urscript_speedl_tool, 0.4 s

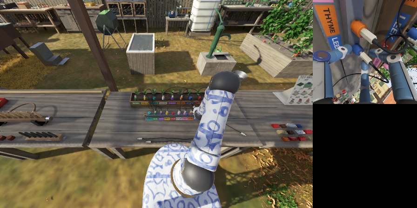R 361 750 523, 30 72 62, 34 -69 64, 35, tips 0 -40 147, 16 9 147, -16 9 147. Base. Head 0 51. Camera 825, 0 78 63, 100 0 0

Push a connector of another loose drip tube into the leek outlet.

speedl(in_tool([0.007, 0.024, -0.039, 1.33, -0.22, 0.40]), a=5)
rq_move(183)
set_thumb([0.000, 0.018, 0.000])
set_index([0.019, 0.012, 0.000])
set_middle([-0.022, 0.012, -0.001])
set_base([0.000, 0.000, 0.000])
set_head([0.00, 0.00])
